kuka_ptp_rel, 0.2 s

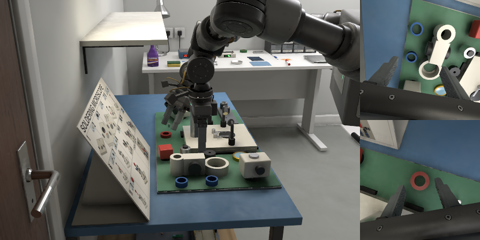R joints 96 12 -124 74 -31 6 110, 685 -57 835, 32 37 -87, 76 -65 0, 57. L joints 117 29 -126 110 -61 15 8, 505 234 922, 0 0 -100, 34 -94 0, 81. Torso joints 679. Camera 304 1162 1360, 25 -89 -37, -96 -27 -1

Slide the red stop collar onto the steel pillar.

R: PTP_REL {A1 -0.20, A2 0.21, A3 0.06, A4 0.06, A5 0.37, A6 -0.08, A7 -0.39}
L: PTP_REL {A1 0.01, A2 -0.06, A3 0.02, A4 0.01, A5 -0.02, A6 0.01, A7 0.06}
